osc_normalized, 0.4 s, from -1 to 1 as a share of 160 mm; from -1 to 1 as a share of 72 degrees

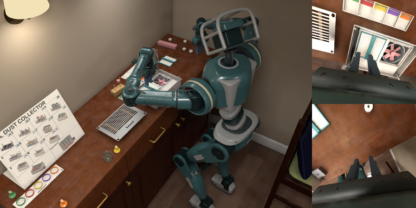R 437 -326 98, 0 0 -100, -18 -98 0, 28. L 445 153 132, 1 0 -100, 17 -99 0, 22. Base. Camera -614 1150 1359, 51 -51 -70, -73 -69 -4

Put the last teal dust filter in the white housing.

[0.000, 0.000, 0.000, 0.000, 0.000, 0.000, 0.49, 0.000, 0.000, 0.000, 0.000, 0.000, 0.000, 0.60, -0.010, -0.225, 0.156]
